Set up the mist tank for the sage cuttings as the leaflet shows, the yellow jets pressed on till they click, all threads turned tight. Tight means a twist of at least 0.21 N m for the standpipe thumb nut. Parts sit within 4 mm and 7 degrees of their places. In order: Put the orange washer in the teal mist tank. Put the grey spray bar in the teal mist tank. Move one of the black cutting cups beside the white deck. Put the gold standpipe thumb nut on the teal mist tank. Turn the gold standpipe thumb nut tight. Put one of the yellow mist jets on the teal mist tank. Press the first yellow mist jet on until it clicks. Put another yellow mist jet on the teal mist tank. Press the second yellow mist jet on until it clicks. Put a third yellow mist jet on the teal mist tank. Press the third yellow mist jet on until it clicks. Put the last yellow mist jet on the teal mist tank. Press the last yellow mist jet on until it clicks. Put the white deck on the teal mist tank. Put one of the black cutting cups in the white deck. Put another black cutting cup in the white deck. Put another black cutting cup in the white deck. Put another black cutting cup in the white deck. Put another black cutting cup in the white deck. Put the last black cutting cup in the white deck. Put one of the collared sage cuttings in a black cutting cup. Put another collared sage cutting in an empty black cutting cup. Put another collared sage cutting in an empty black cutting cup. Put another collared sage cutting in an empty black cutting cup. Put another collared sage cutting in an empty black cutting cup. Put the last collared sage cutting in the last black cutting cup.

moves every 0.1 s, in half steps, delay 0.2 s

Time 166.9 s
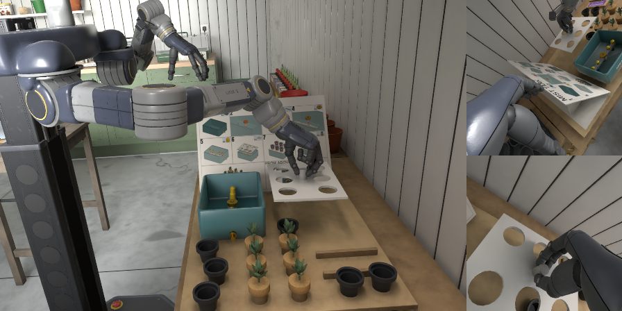C522 R537598470501600500599499490012t515534624i523560625m506561625r490541557l478541552e466538407 L460549558500600500409500540096t515512623i521394624m504394625r487393622l472396602e407537630

R393498522e492496488
R393498522499502502500e498500499
R398500521e505500507
R404506520502502501500e507502508
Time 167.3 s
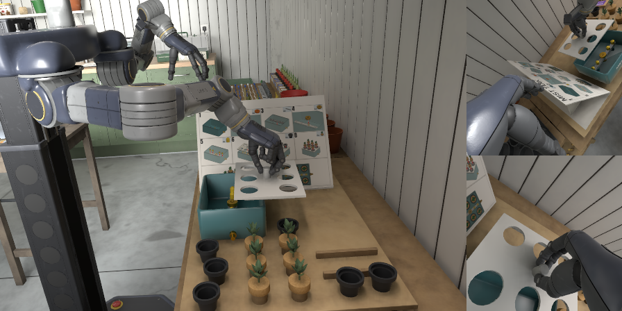C522 R517598475501600500599499488012t515534624i523560625m505561625r490542556l478542551e463537403 L460549558500600500409500541096t515512623i521394624m504394625r487393622l472396602e407537630

R428510514502502501500t501519493r499501500
R464516507
R489512504
hold
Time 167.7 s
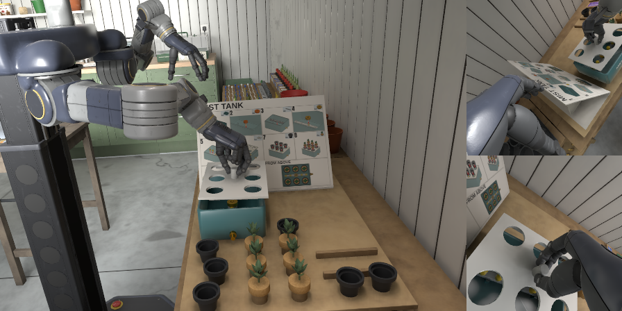C522 R495599479501600500599499486012t515534624i523560625m505561625r490542556l478542551e464537404 L460549558500600500409500541096t515512623i521394624m504394625r487393622l472396602e407537630

hold
hold
R497506497500498500500
R497516497500496500500
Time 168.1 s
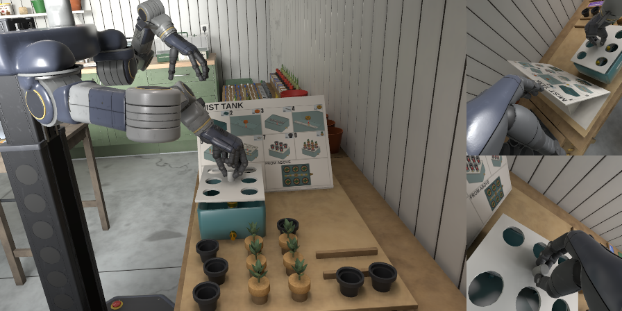C522 R493601480500600500599500486012t515534624i523560625m505561625r489543556l478542551e465538405 L461549558500600500409500541096t515512623i521394624m504394625r487393622l472396602e407537630

R497518497500496500500
R498516499
R497512500t500518494i499490497
R497510500
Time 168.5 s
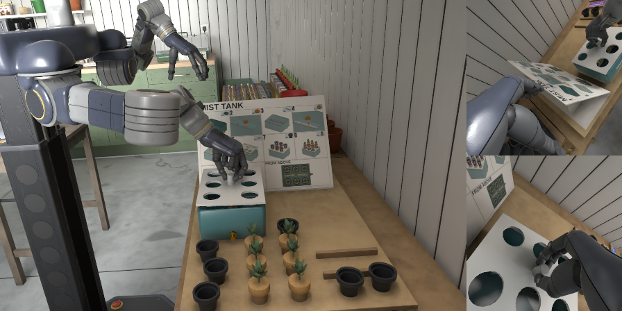C522 R493603479500600500599500489012t515534624i523560625m505561625r489543556l478542551e464540404 L460549558500600500409500541096t515512623i521394624m504394625r487393622l472396602e407537630

hold
hold
R498502499t501514495i498494497m500493497
R498504499t500505499i499498499m500498499
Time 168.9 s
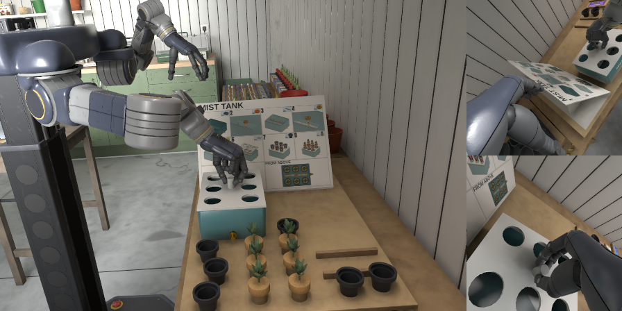C522 R493606480500600500599500489011t514533624i524559625m505561625r489543556l478542551e464542405 L460549558500600500409500541096t515512623i521394624m504394625r487393622l472396602e407537630

Rt500499500i500501500m500501500
Rt500498500i500502500m500502500
Rt500497500i500503500m500503500
R497498497t500500499i500501500m500501500
R497480495t500496500i500505500m500505500r500500501l500500501
R496464486t501488500i500514500m500513500r500499502l500498504e492474488
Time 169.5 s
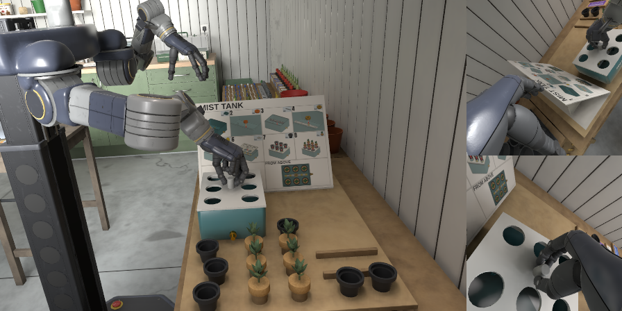C522 R493606479500600500599500489018t514530624i524562625m505564625r489543556l478542551e464542405 L461549558500600500409500541096t515512623i521394624m504394625r487393622l472396602e407537630

R492476453t501479500i500521500m500520500r500498506l500499503e464474456
R487498418t501481500i500519500m501517500r500499504l501498505e429484422
R485512401500498500500l500500503e407492415
R483518397r500500502l500500502e395492420
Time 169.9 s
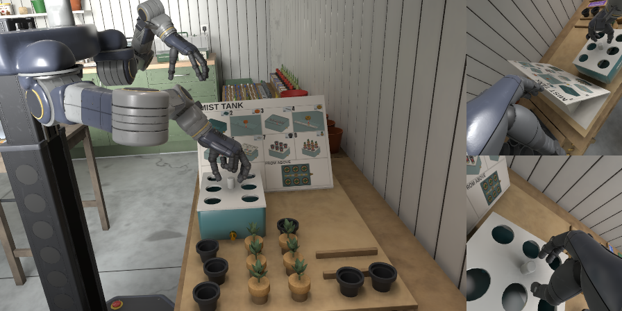C522 R492602472500600500599500489049t515516624i524579625m506580625r490541560l478541554e460538400 L461549559500600500409500541096t515512623i521394624m504394625r487393622l472396602e407537630

R485518398l501500502e390486435
R485516401m500501500r500500502l501500502e386480444
R486516402r500500502e387482458
R485518401500498500500r500500502l500500501e389478472
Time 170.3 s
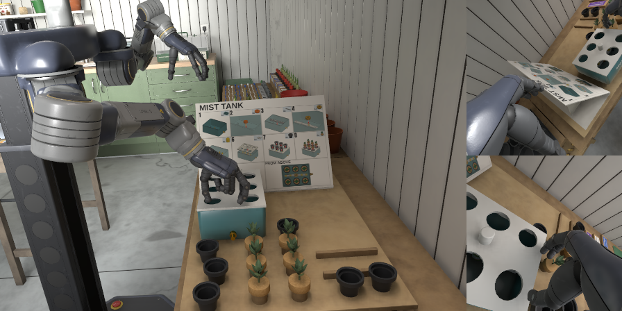C522 R489606450500600500599500490064t515507624i524586625m506586625r490541563l478540558e438535383 L460548558500600500409500540096t515512623i521394624m504394625r487393622l472396602e407537630

R485518401e397470481
R484516402e408472493
R486520409r500499501l501499501e429472499
R489524424e452482502
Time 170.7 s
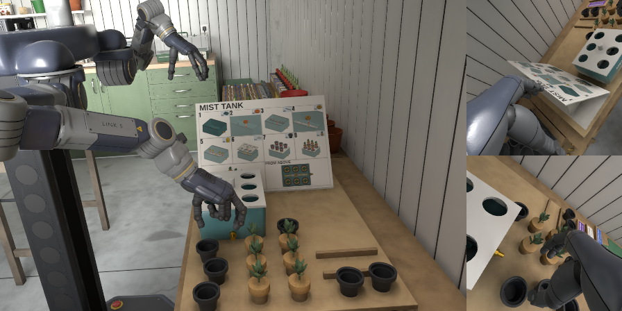C522 R486609428500600500600500491064t515507624i524586625m506586625r490541565l478540559e413530376 L460548558500600500409500541096t515512623i521394624m504394625r487393622l472396602e407537630

R494520454e476496501
R497516485e491510498
R498508499e497512497
hold
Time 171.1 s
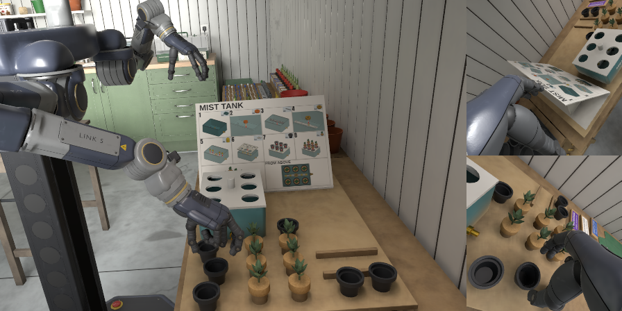C522 R484614414500600500600500491064t515507624i524586625m506586625r490540566l479539560e402526376 L460549558500600500409500541096t515512623i521394624m504394625r487393622l472396602e407537630

hold
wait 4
R499500502
hold
hold
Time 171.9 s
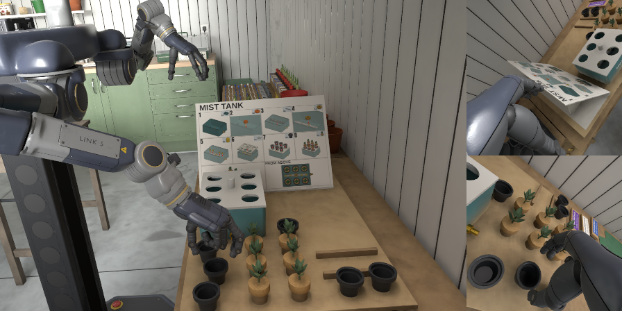C522 R484615414500600500600500491064t515507624i524586625m506586625r490540566l479539560e401528375 L460549558500600500409500541096t515512623i521394624m504394625r487393622l472396602e407537630

hold
R499512502
R497528503500498500500
R497538503
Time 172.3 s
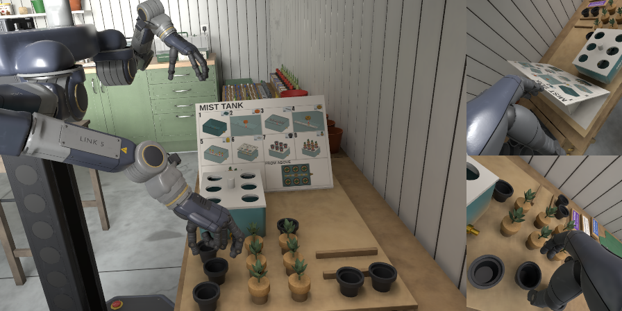C522 R485616415500600500600500491064t515507624i524586625m506586625r490540566l479539560e401528375 L460549558500600500409500541096t515512623i521394624m504394625r487393622l472396602e407537630

R499540502t500505500i500495500m500496500
R497530500t500513500i500487500m500488500
R498516499m500488500
Rt500503500i500499500m500499500
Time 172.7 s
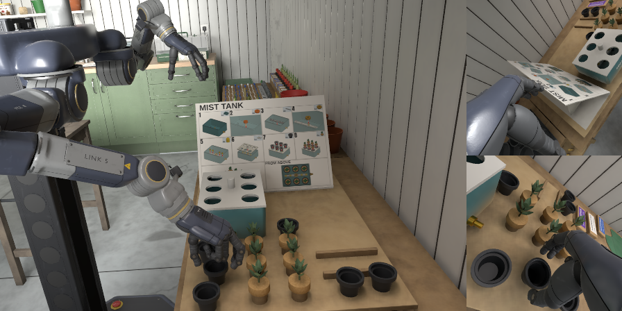C522 R485624415500600500600500492059t515510624i524583625m506584625r490540566l479539560e402537375 L460549558500600500409500541096t515512623i521394624m504394625r487393622l472396602e407537630

Rt500506500i499500500m500501500r500500498l500500498
Rt501511499i499497500m500498499r500500497l501500497
hold
Rt501511498i499492499m500493498r500500497l501501497
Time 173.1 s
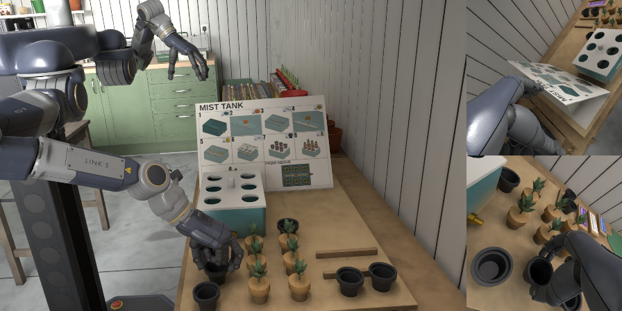C522 R484625415500600500600500491049t515516624i524579625m506579625r490540565l479539559e402539375 L460549558500600500409500541096t515512623i521394624m504394625r487393622l472396602e407537630

Rm500493499r500500497
R497500500l500500498
Ri500493499r500501497l500500498
hold
Rt501512499m500495499r500501497l500501498
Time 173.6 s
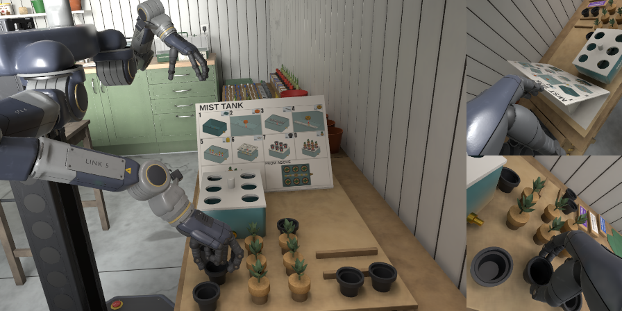C522 R485625415500600500600500491047t515516624i523577625m506578625r490540561l479540555e402539375 L460549558500600500409500541096t515512623i521394624m504394625r487393622l472396602e407537630

R499488502
R499468502
R501442506r500501498l500501498e507440503
R503418515e514416508
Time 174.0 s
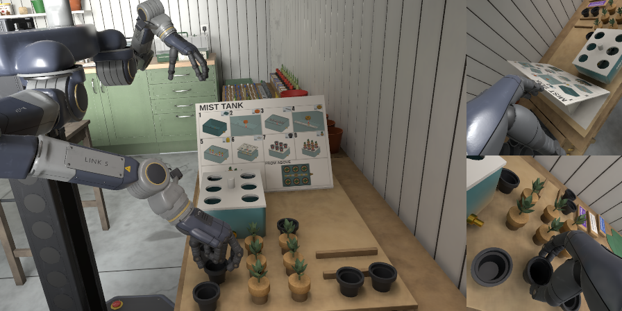C522 R484623415500600500600500491047t515516624i524577625m507578625r490541558l478541553e401538375 L460549558500600500409500541096t515512623i521394624m504394625r487393622l472396602e407537630

R507414536e522424510
R512424558e538448510
R518442576e562474509
R521462589e583496508
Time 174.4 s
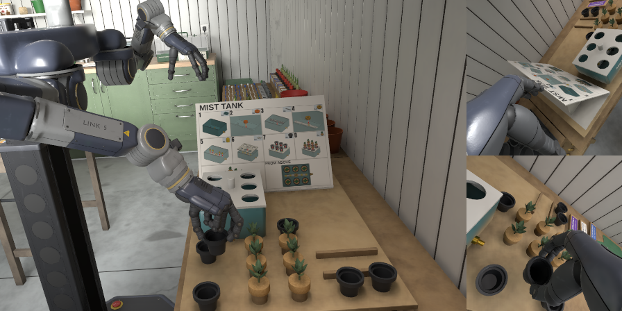C522 R485609419500600500600500491047t515516624i524577625m507578625r490542556l478541551e404523376 L460548558500600500409500541096t515512623i521394624m504394625r487393622l472396602e407537630

R523474596e598526512
R523480596e605542520
R522482594
R523482596
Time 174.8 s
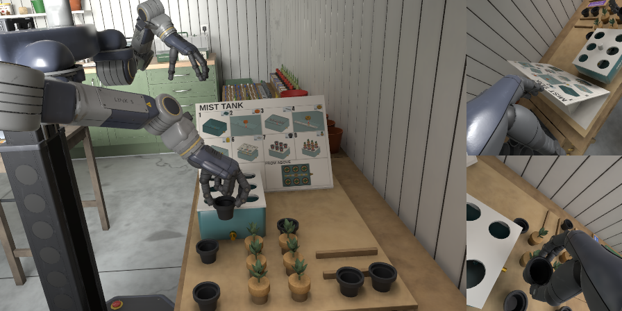C522 R491598440500600500600500491047t515516624i524577625m507578625r490542556l478541551e421522378 L461549558500600500409500541096t515512623i521394624m504394625r487393622l472396602e407537630

R524482598e610502560
R522482597e601496569
R523480596e593498580
R523480596e583500582
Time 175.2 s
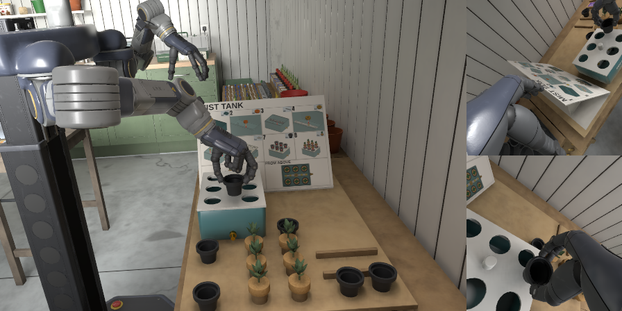C522 R497595462500600500600500491047t515516624i524577625m507578625r490542556l478541551e445526388 L460549558500600500409500540096t515512623i521394624m504394625r487393622l472396602e407537630

R522482597e574498587
R522482597
R521498586
R516528567
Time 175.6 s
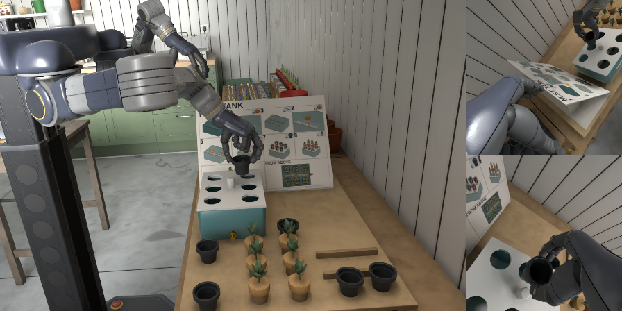C522 R502591483500600500600500491047t515516624i524577625m507578625r490542556l478541551e464525406 L460549558500600500409500541096t515512623i521394624m504394625r487393622l472396602e407537630

R507542542e525522546
R502530517
R500514500
hold
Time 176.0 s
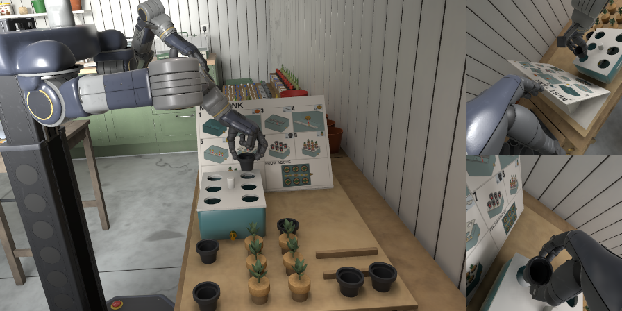C522 R505596497499600500600500491047t515516624i524577625m507578625r490542556l478541551e473529421 L461549559500600500409500541096t515512623i521394624m504394625r487393622l472396602e407537630

R497500497
hold
hold
hold
hold
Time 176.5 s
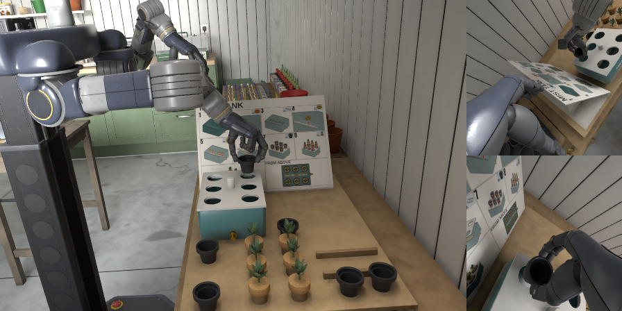C522 R505598497500600500600500491047t515516624i524577625m507578625r490542556l478541551e473530422 L460549558500600500409500541096t515512623i521394624m504394625r487393622l472396602e407537630

R498498496
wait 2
R497500497
hold
R497502497
R500514497
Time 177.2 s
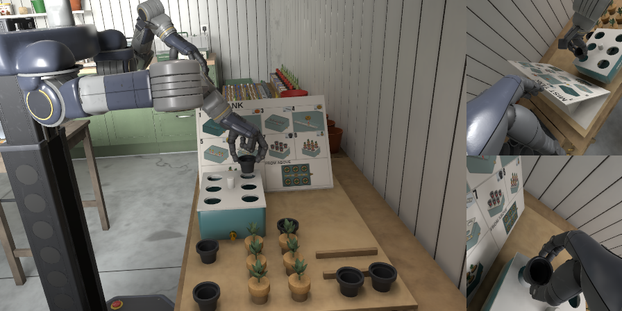C522 R505598496500600500600500491047t515516624i524577625m507578625r490542556l478541551e473530421 L460549558500600500409500541096t515512623i521394624m504394625r487393622l472396602e407537630

R498528496
R497538497
R498540499
R498532499
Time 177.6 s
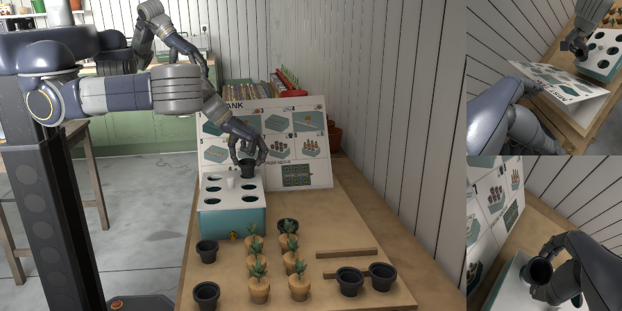C522 R505601496500600500600500491047t515516624i524577625m507578625r490542556l478541551e473532421 L460549558500600500409500541096t515512623i521394624m504394625r487393622l472396602e407537630

R498518499t501509499i499496500m500496500r500501500e502504504
R498508499t500503500i500499500m500499500
Rt500499500i500501500m500501500r500499500
R497502497t500498500i500502500m500502500r500499500
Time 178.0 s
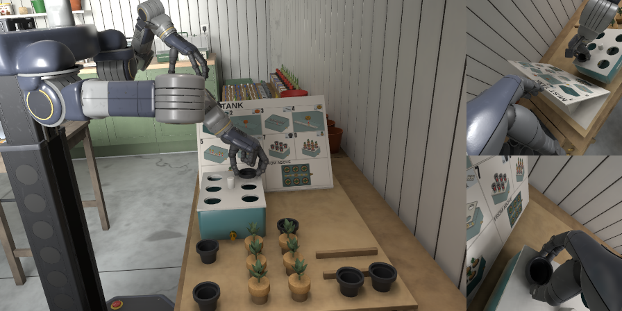C522 R505608496500600500600500492047t515516624i524577625m507578625r490542556l478541551e474536422 L461549558500600500409500541096t515512623i521394624m504394625r487393622l472396602e407537630

Rt500497500i500503500m500503500
Rt500496500i500504500m500505500
Rt500494500i500505500m500506500r500499502l500499504
Rt500494500i500505500m500506500r500499506l500499503
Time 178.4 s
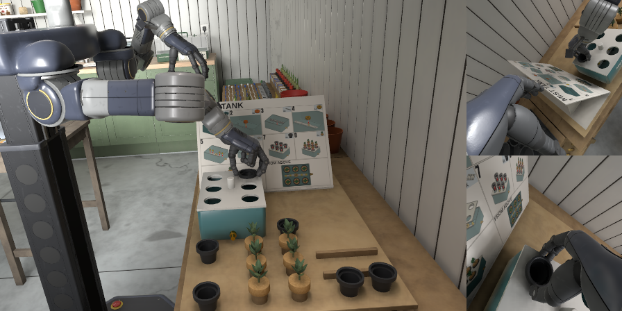C522 R505608496500600500600500491051t515514624i524580625m506580625r490541556l478541551e474536422 L460549558500600500409500541096t515512623i521394624m504394625r487393622l472396602e407537630

R498498496t500494500i500504500m500506500r500499505l501498505
R501480493500498500500t500494500m500506500l500500503
R507462485500496500500t500497500r500501504l500500503
R522468454500484500500t500501500m500499500r500500504l500500503
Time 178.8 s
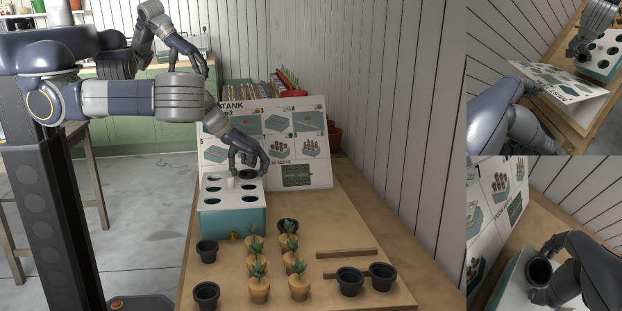C522 R505608496500600500600500492063t515508625i524585625m506586625r490540561l478540554e474536422 L460549558500600500409500541096t515512623i521394624m504394625r487393622l472396602e407537630

R535486421500472500500t500502500m500497500r500500503e451478412
R545494403501468498500r500500502e437478406
R547498400501468498500e432486412
R548500402500468500500l501500501e437492429
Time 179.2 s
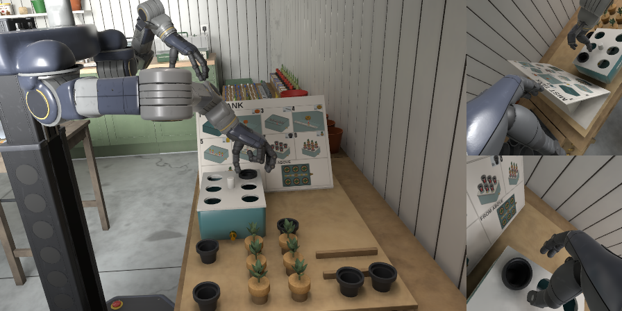C522 R510603486500600499600500503066t515507625i524586625m506588625r490540565l478540558e468532410 L460549559500600500409500541096t515512623i521394624m504394625r487393622l472396602e407537630

R548500405500466500500e443494444
R547502407500466500500e449500454
R543508411500468497500e461516466
R528538440500478497500e484532485
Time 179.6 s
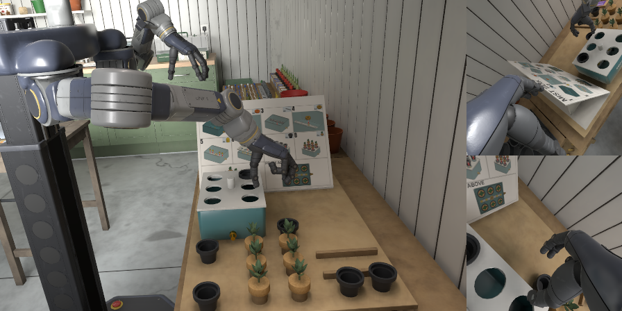C522 R521603465500600500596500528065t515507625i524586625m506587625r490541566l479540559e454529394 L460549558500600500409500541096t515512623i521394624m504394625r487393622l472396602e407537630

R513566472e503544497
R502558494e507534503
R497532500e506522505
R496512502e505512504
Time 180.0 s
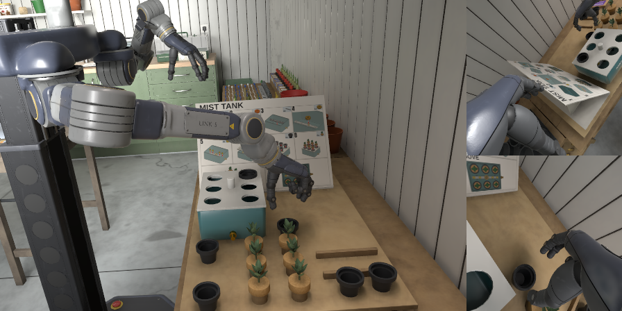C522 R528611451500600500591500543065t515507625i524586625m506587625r490541566l479540560e449535390 L460548558500600500409500541096t515512623i521394624m504394625r487393622l472396602e407537630

hold
hold
hold
hold
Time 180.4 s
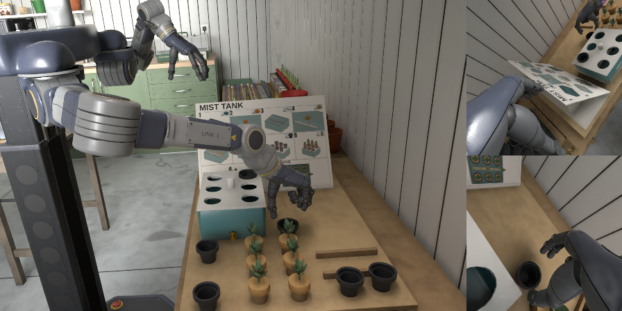C522 R528615451501600500590500543065t515507625i524586625m506587625r490541566l479540560e450537390 L460548558500600500409500540096t515512623i521394624m504394625r487393622l472396602e407537630

hold
hold
R499500502
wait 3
R497512497
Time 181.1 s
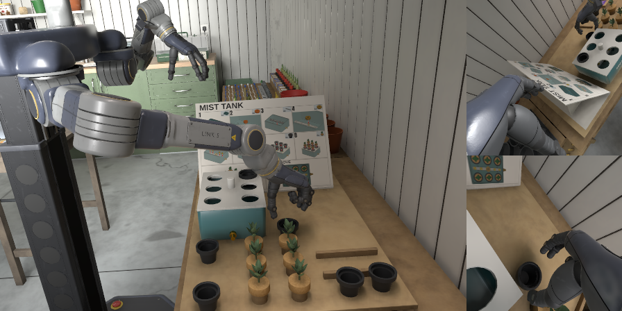C522 R528615452501600500590500543065t515507625i524586625m506587625r490541566l479540560e450538390 L460549558500600500409500541096t515512623i521394624m504394625r487393622l472396602e407537630

R496528499500498503500
R497538500
R499540502t500504500i500496500m500496500
R498530499t500511500i500488500m500488500
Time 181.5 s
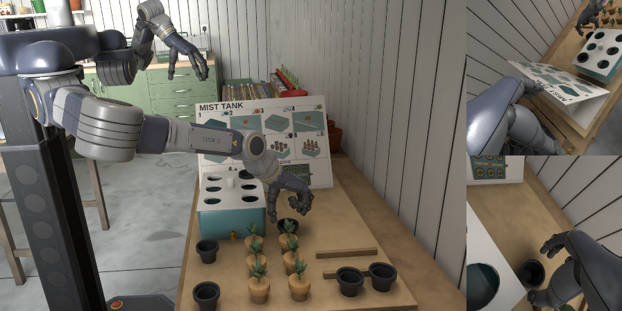C522 R528619452499600500590501543065t515507625i524586625m506587625r490541566l479540560e450540390 L460549558500600500409500541096t515512623i521394624m504394625r487393622l472396602e407537630

R497516500t500511500i500488500m500488500e506502505
Rt500501500i499499500m500499500e503498503
Rt500505500i499500500m500500499r500500499l500500499
Rt501510498i499497499m500498499r500500497l500500497
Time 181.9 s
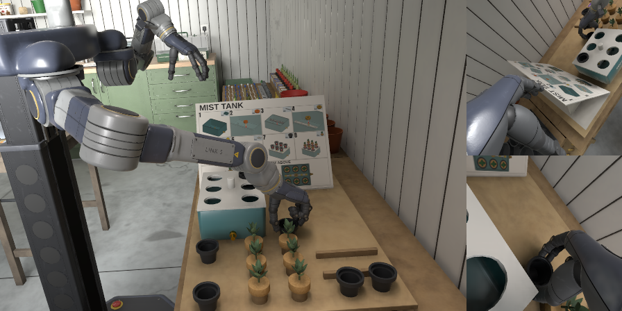C522 R528625452499600500590501543048t515514625i524577626m506577625r490541566l479540560e451543391 L460549558500600500409500541096t515512623i521394624m504394625r487393622l472396602e407537630

Rt501511498i500495499m500495499
Rt501511498i500493499m500493499r500500497l501500497
Rt500510499i500492499r500500497
Rl500500498
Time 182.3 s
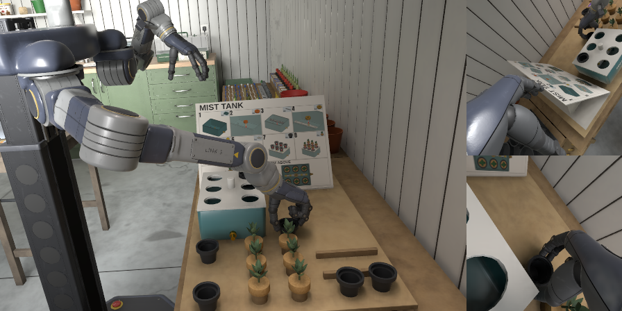C522 R528625452499600500590501543047t515517624i524578625m506578625r491540563l479540557e451543391 L460549558500600500409500541096t515512623i521394624m504394625r487393622l472396602e407537630

Rr499500497l500500498
R498494499
R498474499t501512499i499495500r500501497l500501498
R497448500
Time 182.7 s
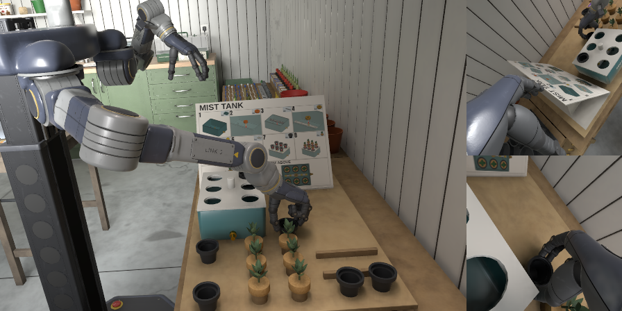C522 R528625452499600500590501543046t515516624i524577625m507577625r490540560l479540554e451543391 L460549558500600500409500541096t515512623i521394624m504394625r487393622l472396602e407537630

R495420503e492452494 Le504500501
R491400508i499494499r500501498l500501498e491438495
R474402523e487438494
R453416542500500500500e487444497
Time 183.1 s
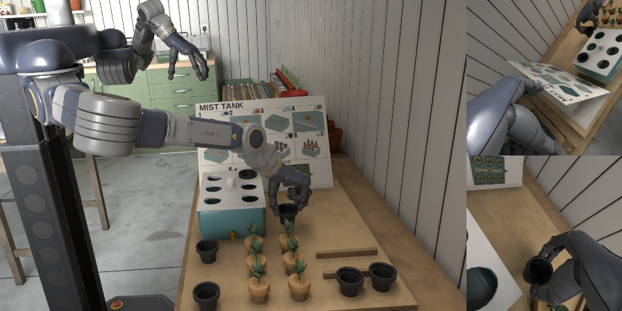C522 R528611452500600500590500543046t515516624i524577626m507577625r490541558l479541553e450537390 L460548558500600500409500541096t515512623i521394624m504394625r487393622l472396602e407537630

R438438558r499501499
R426462566e500488503
R421476573e509502508
R421482573e517494514
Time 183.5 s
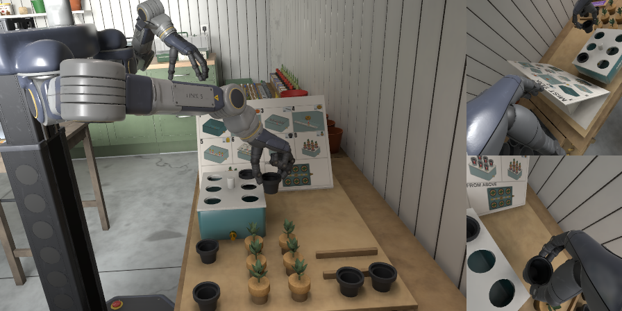C522 R517595462500600500590500543046t515516625i524577625m507577625r490542556l478542551e447525390 L460549558500600500409500541096t515512623i521394624m504394625r487393622l472396602e407537630

R420484574e527484524
R419484576
R419486576
R421490573
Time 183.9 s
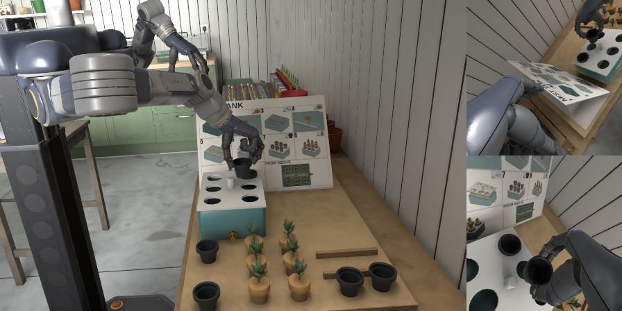C522 R499591479500600500590500543046t515516625i524577625m507577625r490543556l478542551e451523393 L460549558500600500409500541096t515512623i521394624m504394625r487393622l472396602e407537630

R433514561e552504557
R446538549
R467538528
R487526507
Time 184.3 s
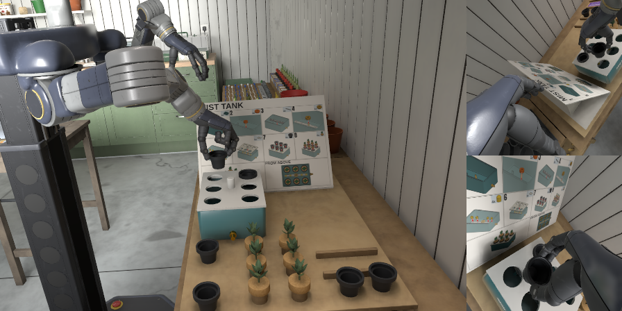C522 R484592493500600500590500543046t515516625i524577625m507577625r490543556l478542551e461523403 L460549558500600500409500541096t515512623i521394624m504394625r487393622l472396602e407537630

R496512499
hold
hold
hold
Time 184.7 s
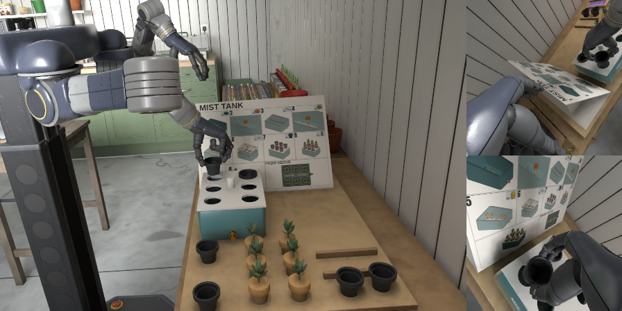C522 R481597496500600500590500543046t515516625i524577625m507577625r490543556l478542551e466527408 L460549558500600500409500541096t515512623i521394624m504394625r487393622l472396602e407537630

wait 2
R500500497
hold
R500498497
hold
